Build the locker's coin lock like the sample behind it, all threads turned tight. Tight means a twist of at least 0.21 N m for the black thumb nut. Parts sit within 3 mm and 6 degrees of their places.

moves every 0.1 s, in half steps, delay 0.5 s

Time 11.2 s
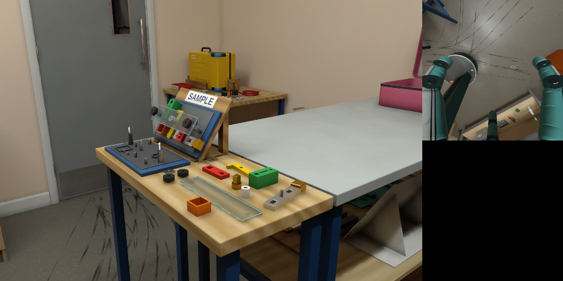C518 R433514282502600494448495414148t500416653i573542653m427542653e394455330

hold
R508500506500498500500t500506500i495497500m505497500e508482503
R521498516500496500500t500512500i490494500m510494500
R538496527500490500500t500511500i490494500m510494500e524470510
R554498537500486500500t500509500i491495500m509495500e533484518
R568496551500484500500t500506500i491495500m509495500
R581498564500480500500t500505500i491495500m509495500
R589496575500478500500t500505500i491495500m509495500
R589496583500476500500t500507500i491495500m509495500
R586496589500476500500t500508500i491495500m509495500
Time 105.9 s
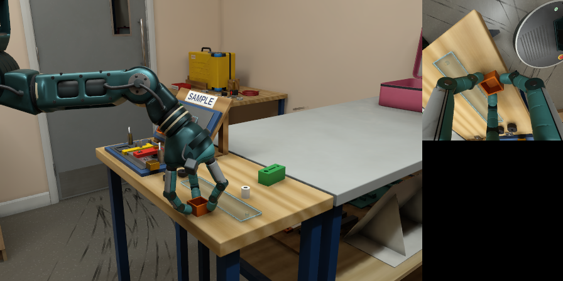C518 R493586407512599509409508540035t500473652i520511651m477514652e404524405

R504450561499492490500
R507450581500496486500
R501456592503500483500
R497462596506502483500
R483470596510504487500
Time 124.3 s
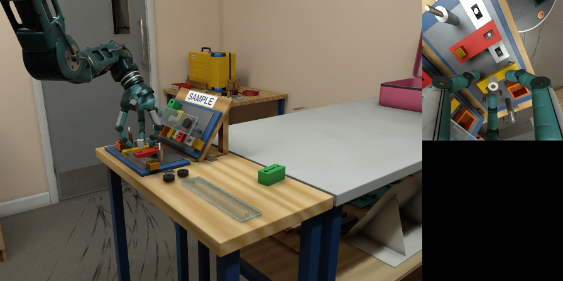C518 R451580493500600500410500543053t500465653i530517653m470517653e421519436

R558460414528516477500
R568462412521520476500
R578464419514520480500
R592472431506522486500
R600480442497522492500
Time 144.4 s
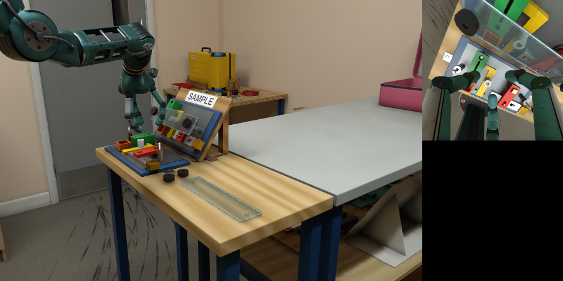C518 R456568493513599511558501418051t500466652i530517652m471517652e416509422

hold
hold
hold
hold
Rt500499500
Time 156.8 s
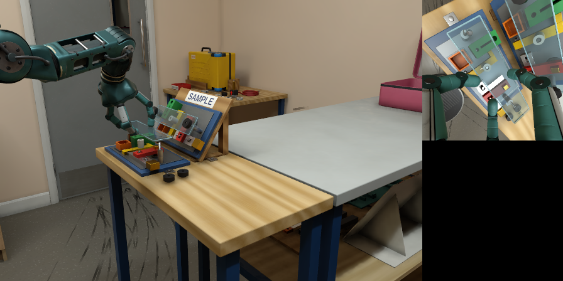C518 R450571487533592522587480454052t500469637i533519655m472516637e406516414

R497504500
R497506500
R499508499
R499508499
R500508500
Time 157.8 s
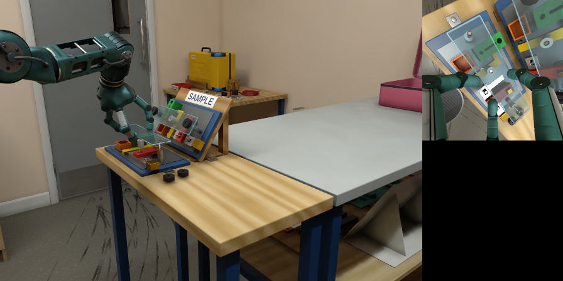C518 R449573488533592522587480455052t500469637i533519655m472516637e405516414

R500510500
hold
hold
Ri511506500
Ri514508500
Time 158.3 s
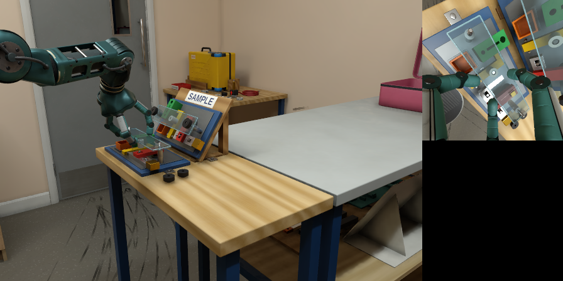C518 R449577488533592522587480455052t500469637i533519655m472516637e406516414

Ri516509501
Ri510506499
Ri501501498
Ri497498498
hold
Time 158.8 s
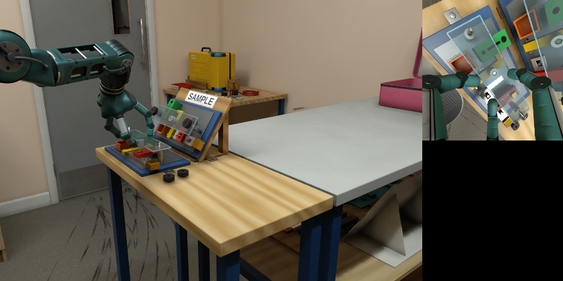C518 R449578488533592523587480455053t500469637i536521655m473516637e406516414

hold
Ri499500499
hold
hold
hold
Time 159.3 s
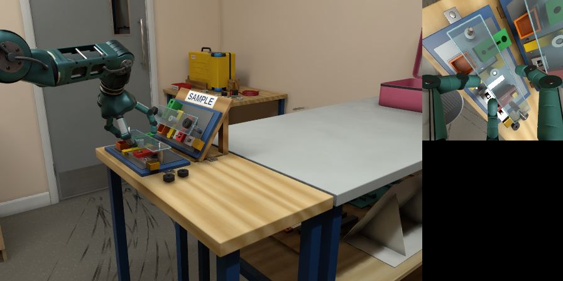C518 R449578488533592523587480455060t500469637i546526653m473516637e406516414

R499498499
R499488499
R500476497
R508460489
R516452479
R520464472
R520482472
R513494482
hold
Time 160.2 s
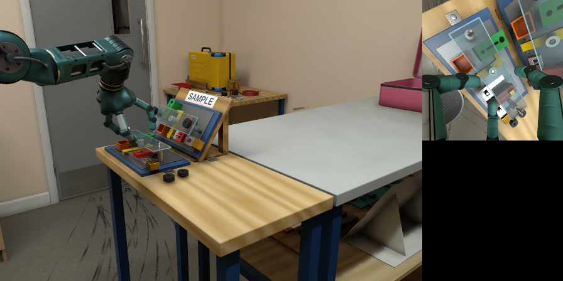C518 R449574487533592523587480455060t500469637i545526652m473516637e405517414

hold
hold
R500500500
Rt500499501
Rt500496504i504503501m495503505
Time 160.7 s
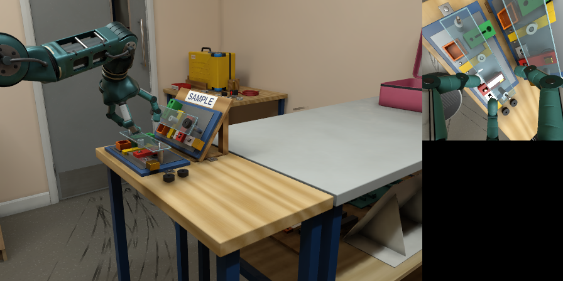C518 R453568481533592523587480455060t500469637i545526652m473516637e406517411

Rt500478514i513508502m481511515
Rt500462516i518511501m469518516
Rt500458510i518511500m465520510
Ri517510498m476514503
Rt500487499
Rt500495500m492505499
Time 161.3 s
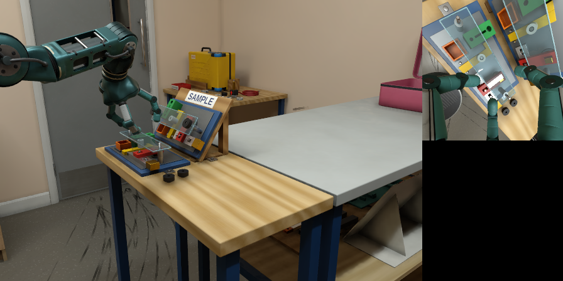C518 R453568481533592523587480455062t500467638i546526653m472516638e406517411

Rt500496500m495503499
hold
Rt500497499
R503498497500498500500t500508499i496497500m504498500
R506492492499496501500t500512500i491495500m509495500
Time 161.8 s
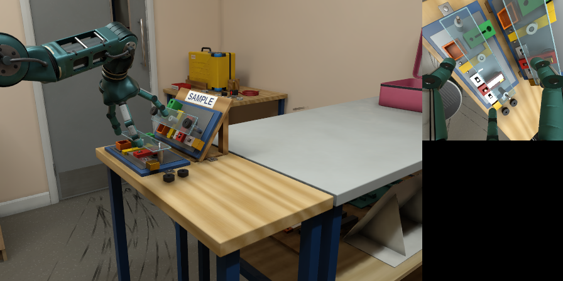C518 R453568481533592522587480455144t500420653i571541653m432539654e406517411

R510488484496490501500t500511500i490494500m510495500
R514492480492480503500t500508499i491495499m509495499
R517498477489468503500t500506499i491495499m509495499
R517502475489454497500t500505500i490494500m509495500
R516504473493446487500t500505500i489494500m510494500
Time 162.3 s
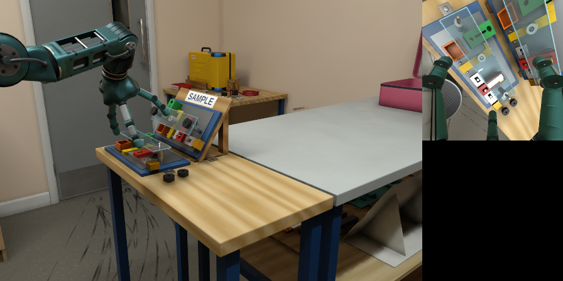C518 R453568481533592523587480456148t500417653i572542653m428541653e406517411

R516504473500442477500t500507500i489494500m511494500
R514504472503442469500t500508500i489494500m510494500
R513506473500444463500t500508500i489494500m510494500
R513506473494444460500t500508500i489494500m510494500
R514506475487444462500t500508500i490494500m510494500
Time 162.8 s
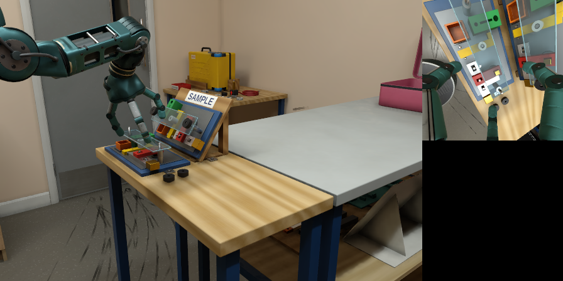C518 R457567476527593523595478479115t500432652i556532652m444533652e411515412

R516508476482446465500t500509500i490494500m510494500
R516508476476446467500t500510500i490494500m510494500
R516506476470448470500t500512500i490494500m511494500
R516506476466448475500t500512500i491495500m510494500
R516506479462446482500t500512500i496498500m505497500
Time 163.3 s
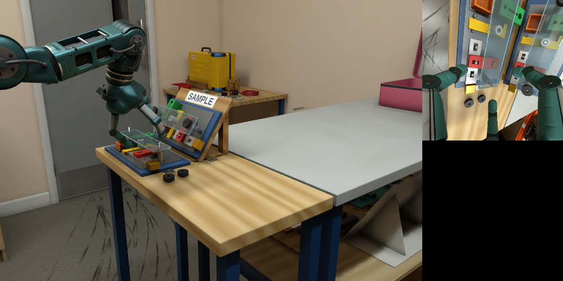C518 R461568469536585538583452528083t500444652i540523652m459524653e407518407

R516506479460446489500t500512500i497498500m504498500
R516506479459448496500t500503500i498499499m503498499
R517506480458448503500t500508497i487492495m513492495
R517506480459446510500t500504500i499500500m501500500
R517506480463444511500t500506499i495497498m505497498
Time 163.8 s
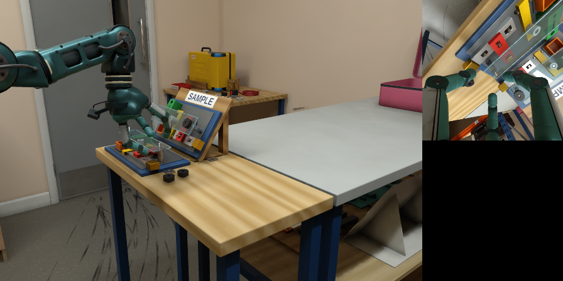C518 R465570462540583538543446572050t500460652i525515652m474515653e404520406

R516508479469442511500t500512496i488493494m512493494
R516510476476440510500t500500501i504502502m496503502
R516510476483440508500m492505503
R514510480487442510500
R511510483492448511500
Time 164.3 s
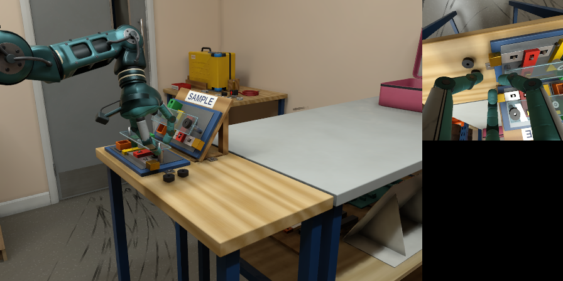C518 R469571456526594523498477597027t500473651i517510650m484509650e409516412

R511510483493456513500
R511512486494464511500
R510512487497472511500
R508514489499480510500
R507516490500488506500
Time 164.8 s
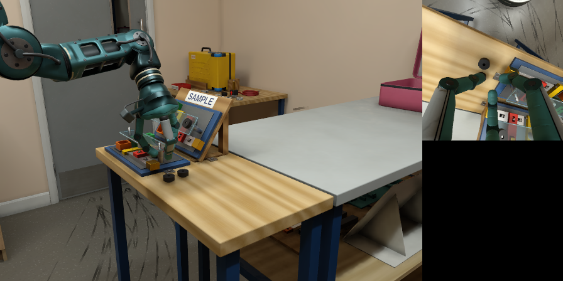C518 R472574451509599512453494588030t500475652i519511652m481511652e412515413

R503514494500494503500
R500508497
hold
hold
R499508499
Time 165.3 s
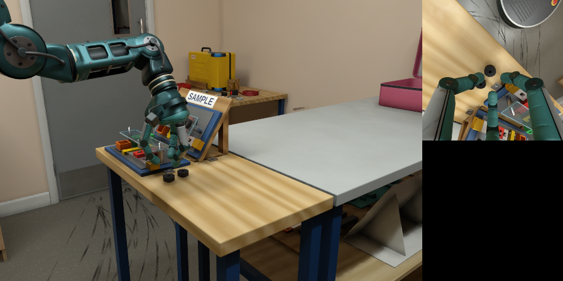C518 R475577446493600507426490566034t500474653i522513653m478513652e415514411

R499516499
R499524499500498500500
R499526499
R499524499
R500520500
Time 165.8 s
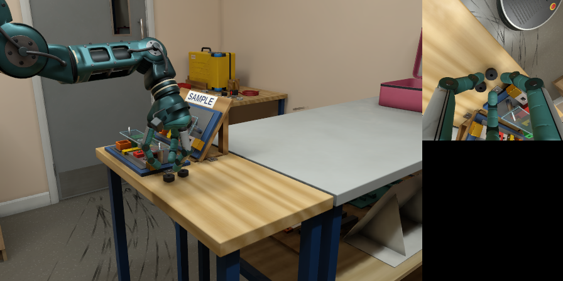C518 R475579445492599507424489564034t500474653i522513653m478513652e416514411

R500516500
R500510500
hold
hold
Rt500502500i497498500m502499500
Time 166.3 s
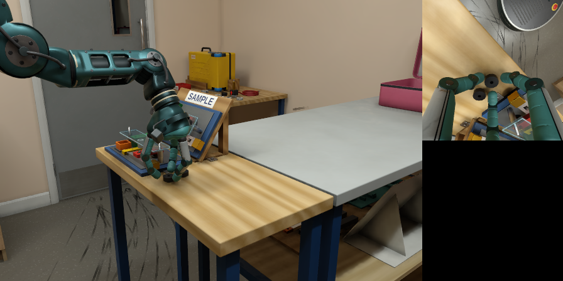C518 R475586445492599507423489563034t500474653i522513653m478513652e416514411

Rt500508500i495497500m507496500
Rt500510500m509495500
Rt500504500i495497500m504498500
Ri497498499m502499499
Rt500504497i492495496m506496496
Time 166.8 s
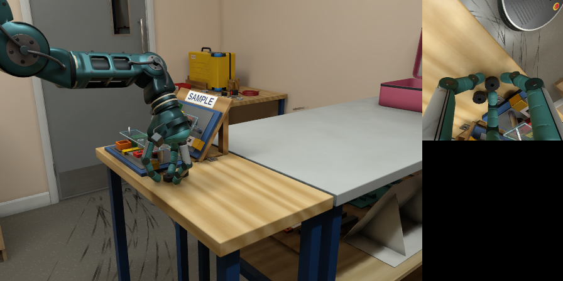C518 R475587445492599507424489564034t500475652i522513653m478513652e416513412

Rt500508496i488493494m511494494
Rt500510495i487493493m513493493
R500498500t500509496m512493494
R500488500
R500476500499498499500
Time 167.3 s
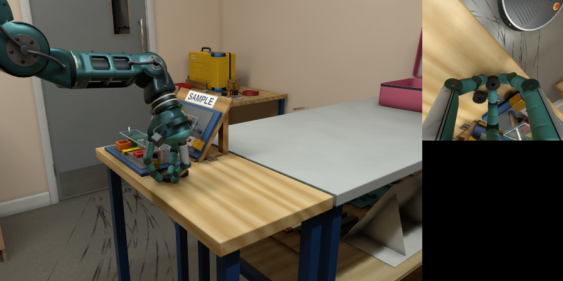C518 R475587445492599507423489563024t500480653i518510653m482510653e416513412

R499466504500492492500
R497460508501482484500
R492458514503466475500
R489460520503454469500
R486462528501444473500
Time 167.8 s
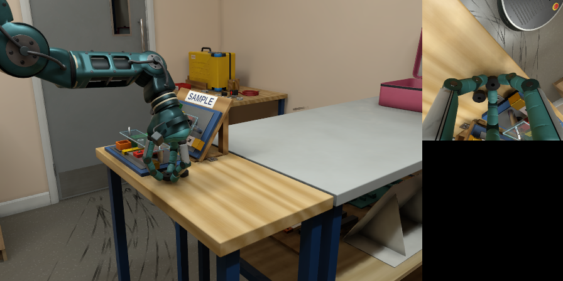C518 R475586445492599507424489563022t500481652i517510652m483510652e416514411

R487464535499438479500
R486468542497434486500
R486472545493434493500
R489476545490436501500
R489480542487442510500
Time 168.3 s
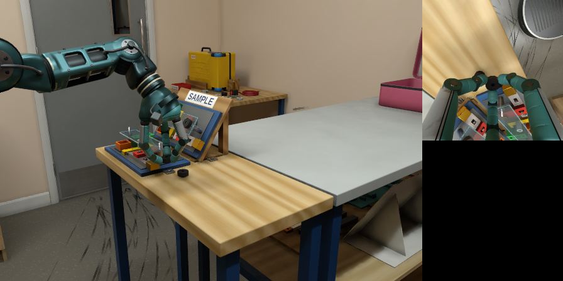C518 R474576448507599508410503544022t500481652i517510652m483510652e406519406

R492484537486452514500
R493490530484460518500
R494496525484468518500
R494502523486474517500
R494510517490480513500
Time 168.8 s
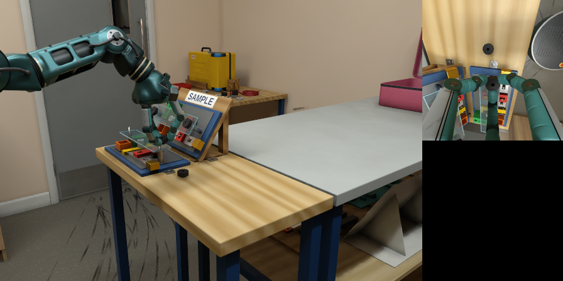C518 R470568460510599509402512482022t500481652i517510652m483510652e401521404

R496514513494486508500
R497512506497494506500
R500508503500498503500
R500506500
hold
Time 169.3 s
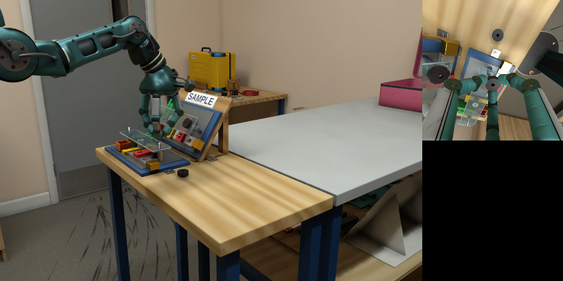C518 R468566467495600498412495453022t500481652i517510652m483510652e410516413

hold
hold
R500502500500500497500m511493495
R500504500
R499506501500500497500
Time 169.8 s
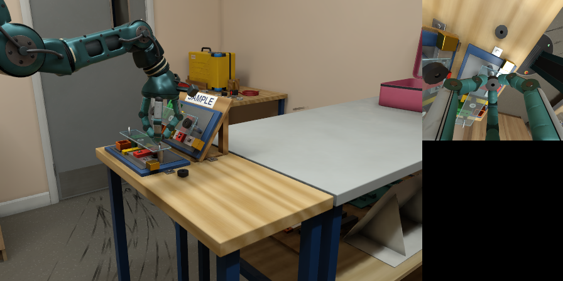C518 R468569468491599495415489448022t500481652i517510652m483510652e412514415

R499506501
R500508500
R500508500
R500508500i489492494m511492495
R500508500i489492494m511492495
R500508500i489492493m511492494
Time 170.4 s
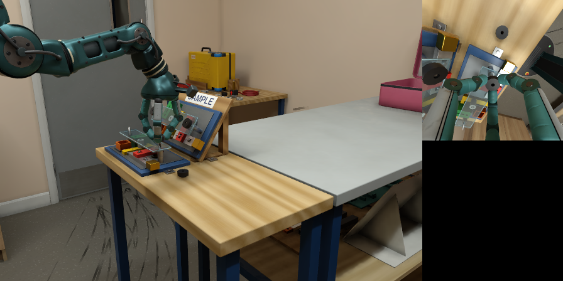C518 R468570469493600495415491448022t500481652i517510652m483510652e411514415

R500508500i489492493m510492494
Ri489492494m510492494
Ri489492494m510493494
Ri489492495m510493495
Ri489492494m510493495
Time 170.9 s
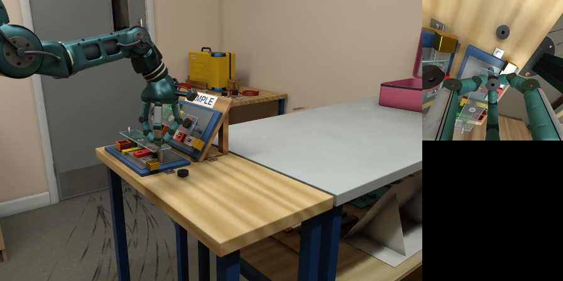C518 R468572469493600495415491448022t500481652i517510652m483510652e411514415

R499502499500502500500t500509496i488491494m511492495
R500502497499516501500t500510496i487491493m511492494
R501500499499534504500i487491493m511492494
R501500496499556504500i488491494m511491494
R501498496500576503500i488491494m511491494
R500498494500596500500i488491494m512491494
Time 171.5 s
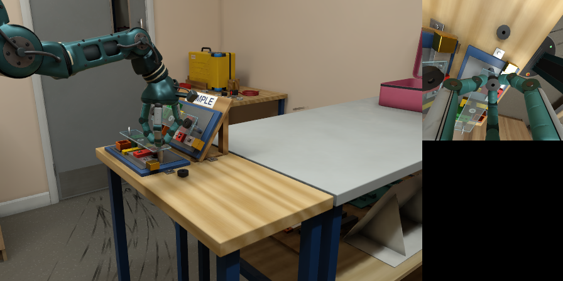C518 R468572469493600495415491448022t500481652i517510652m483510652e411514415

R499500496500608500500i488491494m512491494
R499500496500614500500i488491493m512491493
R499500496499614501500i488491493m512491493
R500500497499614501500i488491493m512491493
R499500499499614501500i488491493m512491493
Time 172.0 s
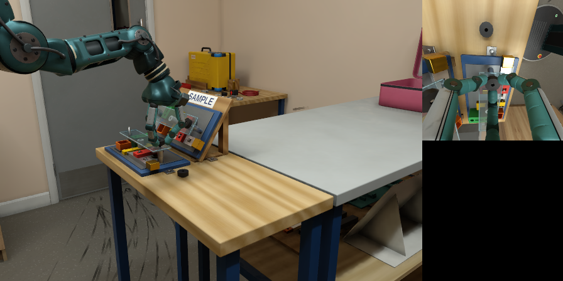C518 R468572469489599499401489492022t500481652i517510652m483510652e412513417

R497500497500616500500i488491493m512491493
R499500499500614500500i488491493m512491494
R499500499499614501500i488491493m512491493
R499500499499614501500i488491493m512491493
R499500499500614500500i488491493m512491493
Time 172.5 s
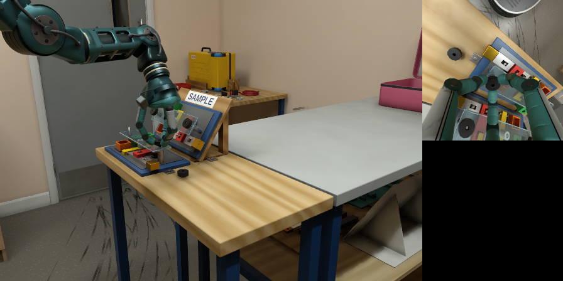C518 R468572468494599509442489581022t500481652i517510652m483510652e418506426

R499498501500616500500i487491493m512491494
R500498500501614501500i487491493m512491494
R500500500501614501500i487491493m512491494
R501500501500614500500i487491493m511491494
R501500501500614500500i487491493m511491494
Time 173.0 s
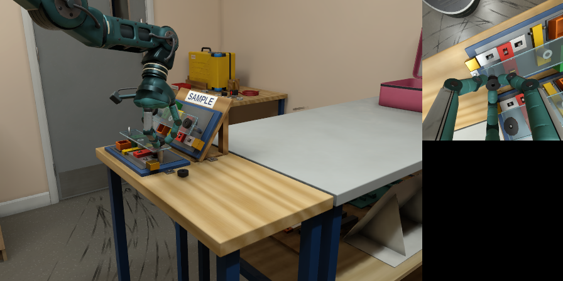C518 R468572468504599510531489595022t500482652i517510652m483510652e428494433

R501500501501614499500i487491493m511491494
R501500501501616499500i488491493m511491494
R503500500501616499500i488491493m511491494
R503500500501616499500i488491493m511491494
R503500500501614499500i488491493m511491493
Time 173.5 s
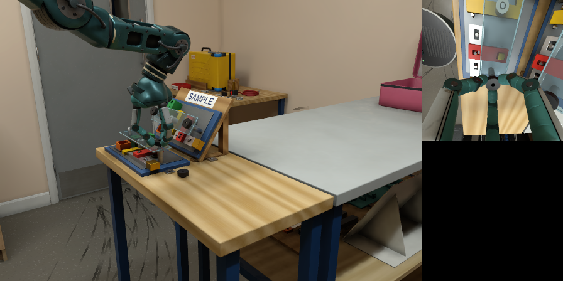C518 R467572468510599500599490511022t500481652i517510652m483510652e432494429

R504500499501614499500i488491493m511491493
R504500499499616499500i488491493m511491493
R503500497499614499500i488491494m511491494
R503500497499614499500i488491494m511491494
R503500497500606497500i488491494m511491494
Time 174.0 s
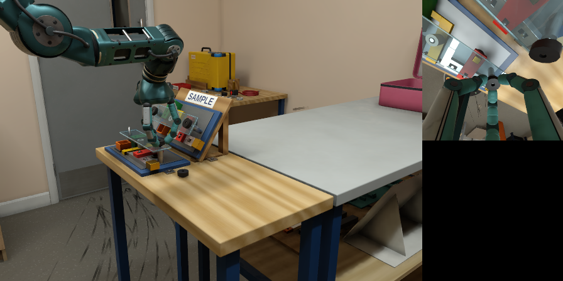C518 R467572469506599491559490420022t500481652i517510652m483510652e425506419

R503500497500570497500i488491493m511491493
Ri488491493m511490493
Ri488491493m511490493
Ri488491493m511490493
Rt500508496i491493495m509493495
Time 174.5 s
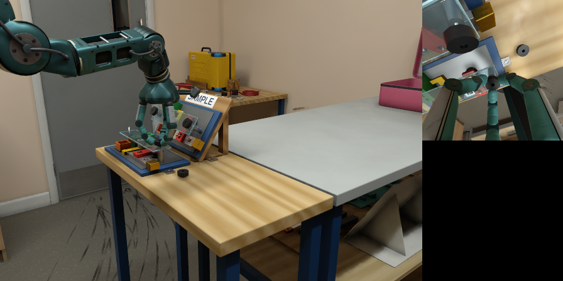C518 R468573469495599490462489408022t500481652i517510652m483510652e416513414

R501500499500496500500t500503499i497498499m503497499
R500500497500492500500t500499500i501500500m499500500
R500500497497480500500t500498500i501501500
R501500499497462500500t500498500i501501500m499501500
R500500500499428501500t500498500i502501500m498501500
R499500499500398500500t500495500i505503500m495503500
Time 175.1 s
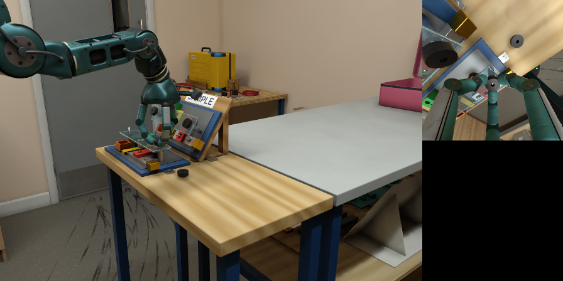C518 R468573469494599492444490418022t500481652i517510652m483510652e413514413

R497500500501382501500t500491500i507504500m494504500
R497500500501380501500t500491500
R501498501500380500500t500496500m497502500
R501498501500378500500
R500498500500378500500t500502500
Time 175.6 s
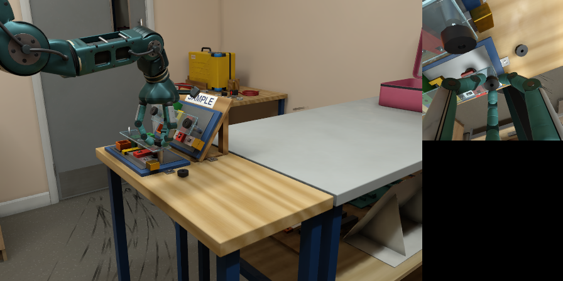C518 R468572468498599489480489403028t500477652i519511652m481511652e415513414

R500500500500378500500t500501500
R500500500500380500500
R500498500499380501500
R499500499499380501500
R500500500499378501500
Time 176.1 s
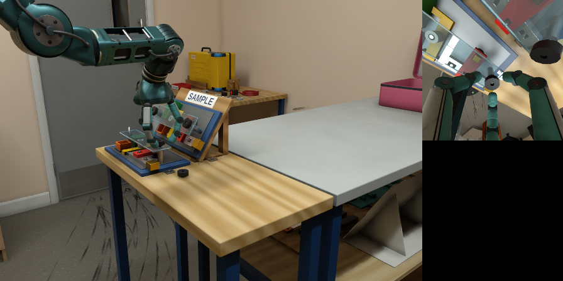C518 R468572468509599493578489438043t500469652i525515653m475515652e425506419

R500500500500380500500
R500498500500380500500
R499500499500378500500
R500498500500378500500
R501500499499380499500
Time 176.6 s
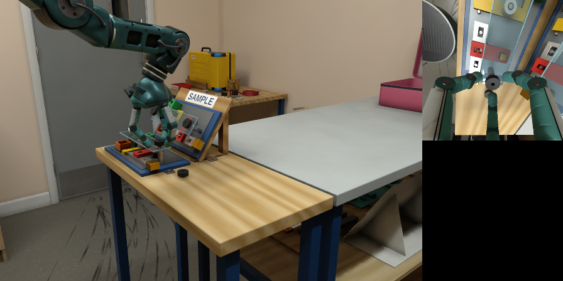C518 R468573468511599503594489531043t500470652i525515653m475515652e432494429

R501500501499380499500
R500502500499378499500
R500500500500378500500
R500500500500378500500
R500500500500378500500
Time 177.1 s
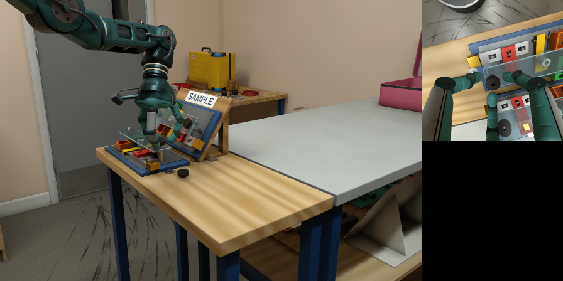C518 R468572468500599511504489599043t500470652i525515653m475515652e426496432

R499502499499380499500
R500500500500380500500
R500500500500380500500
R500500500501386499500
R501500499501428499500
